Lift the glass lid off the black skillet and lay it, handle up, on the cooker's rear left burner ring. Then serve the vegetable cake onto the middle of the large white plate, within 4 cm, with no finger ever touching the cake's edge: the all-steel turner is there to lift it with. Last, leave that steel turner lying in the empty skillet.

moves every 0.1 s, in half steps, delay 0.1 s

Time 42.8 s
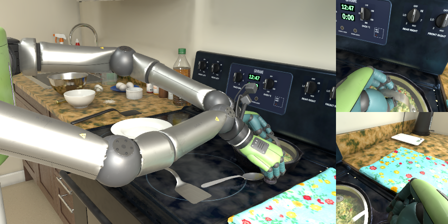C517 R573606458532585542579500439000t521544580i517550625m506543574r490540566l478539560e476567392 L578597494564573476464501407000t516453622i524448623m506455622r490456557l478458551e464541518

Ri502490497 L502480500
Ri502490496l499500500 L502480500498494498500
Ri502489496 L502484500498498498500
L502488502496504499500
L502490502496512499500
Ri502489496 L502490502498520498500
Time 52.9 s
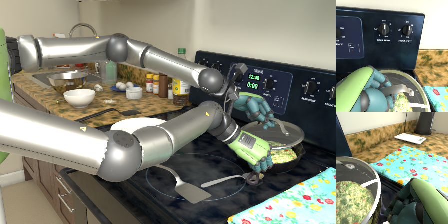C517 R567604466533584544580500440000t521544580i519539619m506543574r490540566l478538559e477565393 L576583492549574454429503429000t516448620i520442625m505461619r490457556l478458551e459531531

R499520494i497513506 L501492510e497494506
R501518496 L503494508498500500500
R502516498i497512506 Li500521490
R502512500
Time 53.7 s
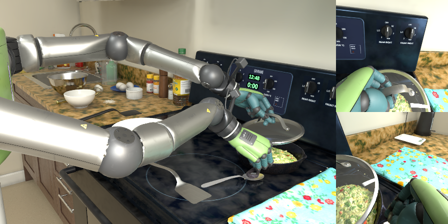C517 R567603466532585543579500439000t521544580i518541622m506543574r490540566l478538559e477564395 L576581494549572451429500430000t516448620i520442625m505461620r490457556l478458551e458531532

R505504505i497512504 Lm500503498
R503500504i498512503
R502490500
R499480496i498509502 Lt507475484m500504498
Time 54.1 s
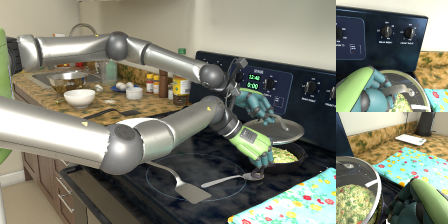C517 R568602467532585542579500439000t521544580i517549625m506543574r490540566l478538559e477563396 L576582494549572451429500430000t515447620i519442625m505461619r490457556l478458551e458531532

R495476493i500502500 L500498500i500522490m500505498
R490480487i500498499
R483476476i500497499e508496458 Lt507475484i499522489m500504498
R475468467i500501500 Li496523488
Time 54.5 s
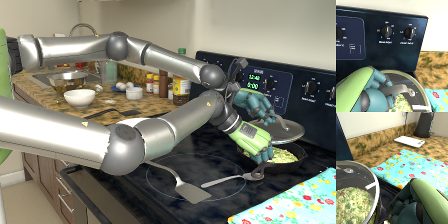C517 R565597464532585542579500439000t521544580i517547624m506543574r490540566l478538559e478562391 L577582494549572451429500430000t516447620i524443624m505460620r490457556l478458551e459531532

R473462463i500502501 Lm500505497
R475464467i500502501
R480472472 Lt508476484
R487484482i499500500
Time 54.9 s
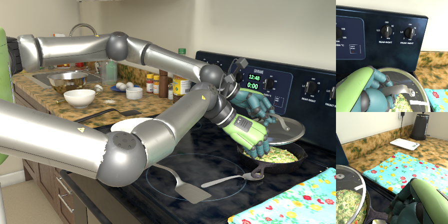C517 R560590458532585542579500439000t521544580i517548625m506543574r490540566l478538559e479562380 L577582494549572451429500430000t516447620i523443624m505460620r490457556l478458551e459531532

R493492493 Lt508476485
hold
hold
hold
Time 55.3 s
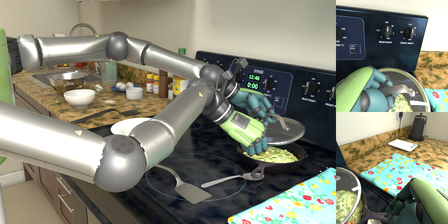C517 R559588456532585542579500439000t521544580i517548625m506543574r490540566l478538559e479562379 L577582494549572451429500430000t516447620i523443624m505460620r490457556l478458551e459531532

hold
Lt509476485
L500498500i497522489
R502500500 L500500500
hold
Li498522489
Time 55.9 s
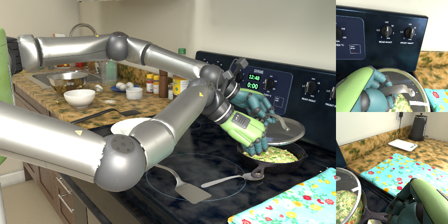C517 R559588456532585542579500439000t521544580i517548625m506543574r490540566l478538559e479562379 L577582494549572451429500430000t516447620i522443625m505460620r490457556l478458551e459531532

hold
hold
Rt500500502i500503501
Rt499498518i498517504
Rt496481538i497538504
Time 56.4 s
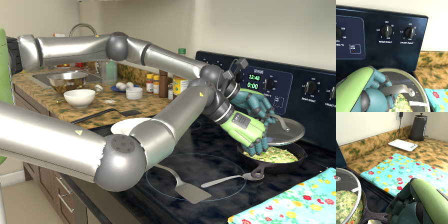C517 R559588456532585542579500439000t521544585i517552626m506543574r490540566l478538559e479562379 L577582494549572451429500430000t516447620i521442625m505460620r490457556l478458551e459531532

Rt495458541i498547500l501500500
Rt495448525i500541496 Lt510476485
Rt498462507
Rt499481498 Li499521489m499505497
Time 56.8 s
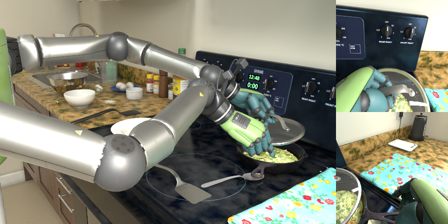C517 R559588456532585542579500439057t515500626i515600626m506543574r490540566l478538559e479562379 L577582494549572451429500430000t516447620i521442625m505460620r490457556l478458551e459531532

Rt500493498 Lt509477484
Rt500496499 Lt509478484i499520490m499504498
Lt504477483i502519492m499507495
Lt503476484m499506496
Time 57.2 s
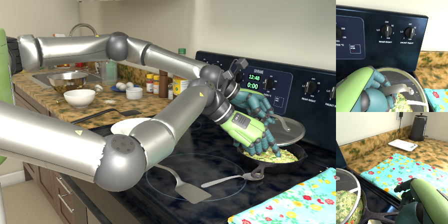C517 R559588456532585542579500439072t515488623i515605624m506543574r490540566l478538559e479562379 L577582494549572451429500430000t517447619i519441625m505461620r490457556l478458551e459531532

hold
Lt508478487i496519491m499507495
hold
Lt509478487m499508494
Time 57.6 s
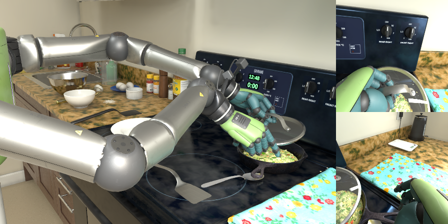C517 R559588456532585542579500439072t515487623i515605624m506543574r490540566l478538559e479562379 L577582494549572451429500430000t517447619i522443624m505461619r490457556l478458551e459531532

hold
hold
Li499521490
hold
